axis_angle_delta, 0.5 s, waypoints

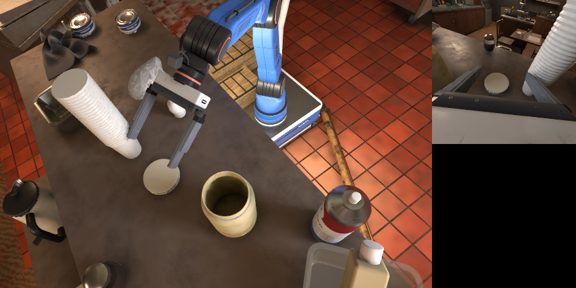R 683 -764 1266, 28 -85 -44, -95 -32 1, 128. Camera 1064 -731 1791, -48 15 -86, 54 82 -16

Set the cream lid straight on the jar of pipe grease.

position: 2.4 -2.0 -5.5; rotation: 0.09 0.12 0.99 1.0; gripper: 11.5
